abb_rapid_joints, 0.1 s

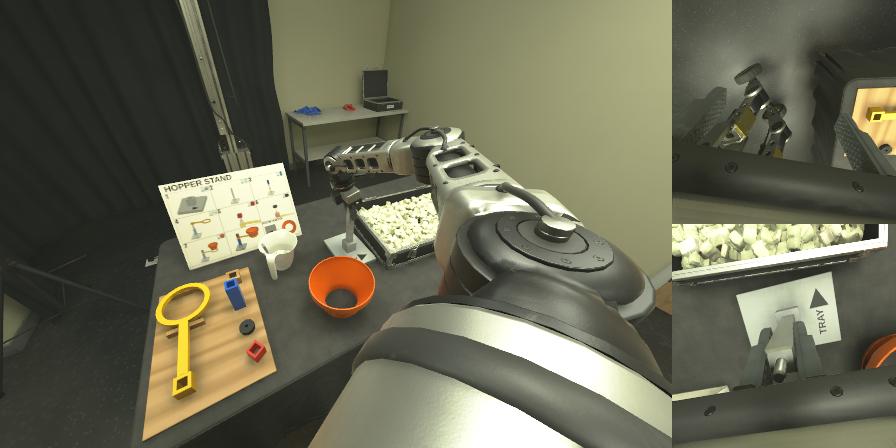R joints 86 67 -107 60 -96 76 111, 429 -599 176, -11 -24 -96, -90 43 0, 20. L joints 94 77 -87 135 96 -94 107, 304 273 306, 0 0 -100, 75 -66 0, 110. Torso joints 470. Base. Camera 93 -70 616, 48 -63 -61, -80 -61 0
T_ROB_R: MoveAbsJ [85.7,66.9,-106.9,60.0,-96.0,76.1,111.4], vmax, fine, tool0;
T_ROB_R: g_MoveTo 19.8;
T_ROB_L: MoveAbsJ [94.3,77.2,-87.2,135.3,95.6,-94.3,107.3], vmax, fine, tool0;
T_ROB_L: g_MoveTo 110.0;
Set_torso [470.1];
Set_base [0.0,0.0,0.0];

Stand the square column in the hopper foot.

T_ROB_R: MoveAbsJ [86.4,67.3,-106.7,60.8,-96.3,77.0,111.7], vmax, fine, tool0;
T_ROB_R: g_MoveTo 0.0;
T_ROB_L: MoveAbsJ [94.2,77.6,-87.2,135.4,95.4,-94.0,107.0], vmax, fine, tool0;
Set_torso [471.0];
Set_base [-0.1,0.0,0.0];
